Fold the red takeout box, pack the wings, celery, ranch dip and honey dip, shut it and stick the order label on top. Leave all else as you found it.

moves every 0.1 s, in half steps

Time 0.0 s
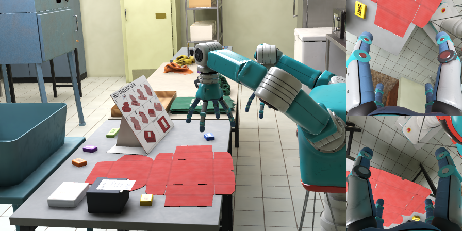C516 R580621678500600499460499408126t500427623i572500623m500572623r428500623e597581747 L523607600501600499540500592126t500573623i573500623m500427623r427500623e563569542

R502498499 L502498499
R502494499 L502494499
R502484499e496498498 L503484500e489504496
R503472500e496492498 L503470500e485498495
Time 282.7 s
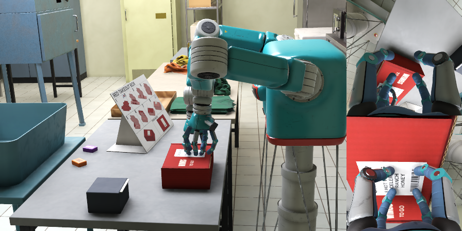C516 R512654668497600500563502422050t500468623i531500623m500532623r469500623e529551718 L515634611492600501462498408050t500532623i532500623m500469623r468500623e519548546

R504508499503500516500
R503508500503500516500
Ri501500501r501500500
R500510503501500504500e501500486
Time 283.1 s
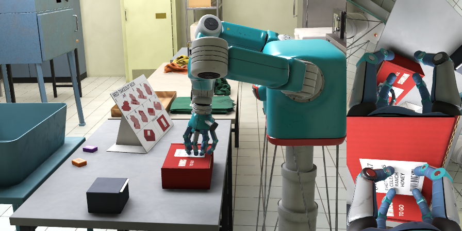C516 R512654668487599501563509422049t500468624i531500622m500531622r467500624e530547713 L515634611491600501462498408050t500532623i532500623m500469623r468500623e519548546

R498510501e501502489
R498508501i501500502m500501502e501500492
R498500501
R498488501m500502502
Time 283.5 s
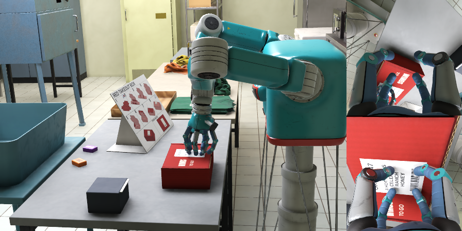C516 R512654668487599501563509423049t500468624i531500623m500531623r468500624e531546713 L515634611491600501462498408050t500532623i532500623m500469623r468500623e520548546

R498472501500500500500i502500501
R500454500499500498500i501500500
R501444502500500497500i500500499m500499499
R500442500499500496500i499500499
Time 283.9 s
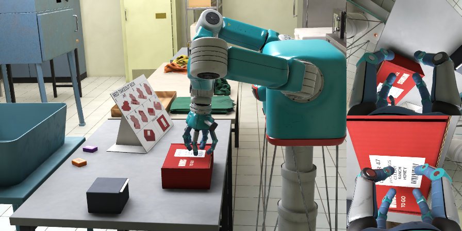C516 R512646668488599501563508422051t500468624i532500624m500533624r468500624e532541716 L515634611492600501462498408050t500532623i532500623m500469623r468500623e520548546

R502462499
hold
hold
hold
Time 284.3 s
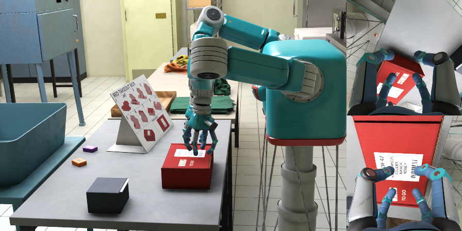C516 R512641668490599501563507422050t500468624i532500623m500531623r468500624e533539719 L515634611492600501462498408050t500532623i532500623m500469623r468500623e520548546

R511488538500512500500t500493499i508500500m500508500r492500499e511478522 Lt500508500i508500500m500491500r491500500
R521480574499524498500t500484499i516500500m500516500r484500499e522462550 Lt500517500i517500500m500483500r483500500
R527476587497528500500t500481500i519500500m500519500r481500500e526460564 Lt500518500i519500500m500481500r481500500
R527476587497528500500t500487500e530464569
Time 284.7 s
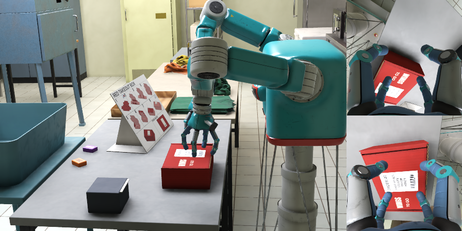C516 R516637683490599501549505413081t500452623i547500623m500547624r453500623e537533728 L515634611492600501462498408082t500548623i547500623m500453624r453500624e520548546

R526476586499526498500e534468568
R529476586499526498500e538472570
R527476584497528500500e542484583
R527478584497528500500e546508606
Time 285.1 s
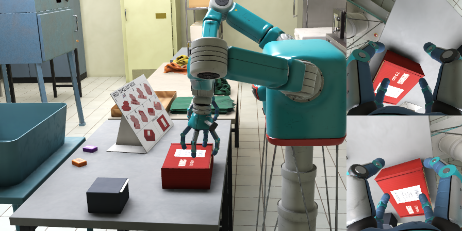C516 R522633702491600500529503404089t500449623i551500623m500551623r449500623e546527744 L515634611492600502462498408089t500551623i552500623m500449623r448500623e519548546

R526478586499528498500e554518609
R523478580499526498500e559516594
R517486548e538510554
R507494515500504500500e511504517
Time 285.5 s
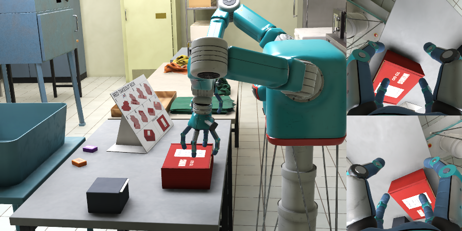C516 R526629716491600500515502401089t500449623i551500623m500551623r449500623e557530764 L515634611492600501462498408090t500551623i552500623m500448623r448500623e520548546

Re499500498
hold
hold
hold
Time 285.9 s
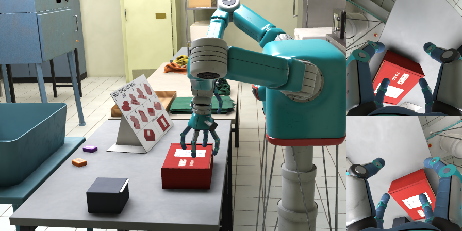C516 R526629716491600500515502401089t500449623i551500623m500551623r449500623e557530764 L515634611492600501462498408090t500551623i552500623m500448623r448500623e519548546

hold
hold
hold
hold
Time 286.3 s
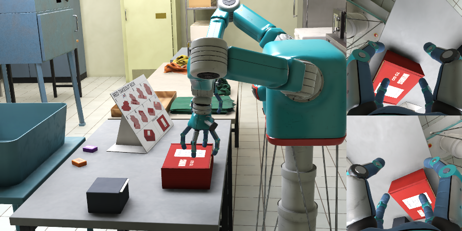C516 R526629716491600500515502401089t500449623i551500623m500551623r449500623e557530764 L515634611492600501462498408090t500551623i552500623m500448623r448500623e519548546

hold
hold
hold
hold
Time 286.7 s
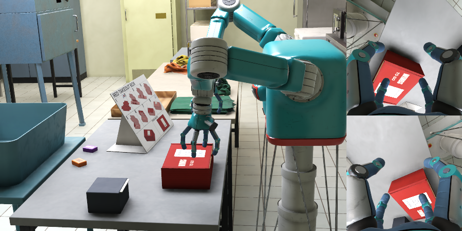C516 R526629716491600500515502401089t500449623i551500623m500551623r449500623e557530764 L515634611492600501462498408090t500551623i552500623m500448623r448500623e519548546

done
